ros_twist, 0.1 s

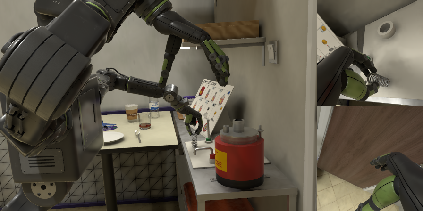R 378 -208 425, 0 0 -100, 100 0 0, 96, tips 15 -12 123, 21 106 124, 4 106 125, -13 107 122, -28 104 102. L 407 593 84, -1 1 -100, -87 -49 0, 18, tips 16 -30 124, 24 -63 125, 6 -64 125, -10 -41 63, -21 -39 57. Base. Camera 356 -836 501, -7 98 -19, 100 6 -6

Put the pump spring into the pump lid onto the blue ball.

right_twist: {linear: {x: 0.000, y: 0.000, z: 0.000}, angular: {x: 0.00, y: 0.00, z: 0.00}}
right_gripper: {position: 0.096}
right_thumb: {thumb_x: 0.000, thumb_y: 0.000, thumb_z: 0.000}
right_index: {index_x: 0.000, index_y: 0.000, index_z: 0.000}
right_middle: {middle_x: 0.000, middle_y: 0.000, middle_z: 0.000}
right_ring: {ring_x: 0.000, ring_y: 0.000, ring_z: 0.000}
right_little: {little_x: 0.000, little_y: 0.000, little_z: 0.000}
left_twist: {linear: {x: 0.004, y: -0.012, z: 0.086}, angular: {x: 0.00, y: 0.00, z: 0.00}}
left_gripper: {position: 0.003}
left_thumb: {thumb_x: 0.000, thumb_y: 0.000, thumb_z: 0.000}
left_index: {index_x: 0.000, index_y: 0.000, index_z: 0.000}
left_middle: {middle_x: 0.000, middle_y: 0.000, middle_z: 0.000}
left_ring: {ring_x: -0.010, ring_y: 0.001, ring_z: -0.016}
left_little: {little_x: -0.005, little_y: 0.010, little_z: -0.008}
cmd_vel: {linear: {x: 0.000, y: 0.000}, angular: {z: 0.00}}
